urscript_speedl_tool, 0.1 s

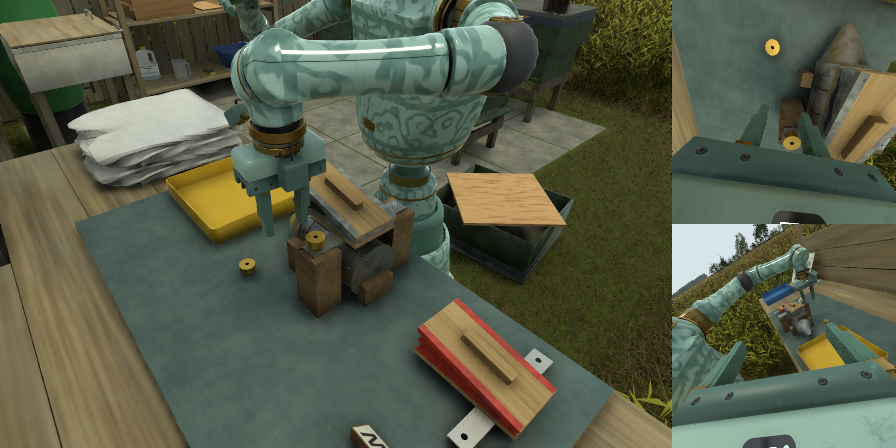R -164 161 975, 39 21 -90, -92 13 -37, 110. L -74 354 472, -2 100 2, 83 0 55, 42. Base. Camera 1397, 0 61 79, 100 0 0

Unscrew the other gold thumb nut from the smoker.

speedl(in_tool([0.000, 0.000, 0.000, 0.00, 0.00, 0.00]), a=5) # right
rq_move(0) # right
speedl(in_tool([-0.063, 0.059, -0.065, -0.01, 0.01, 1.32]), a=5) # left
rq_move(157) # left
set_base([0.000, 0.000, 0.00])
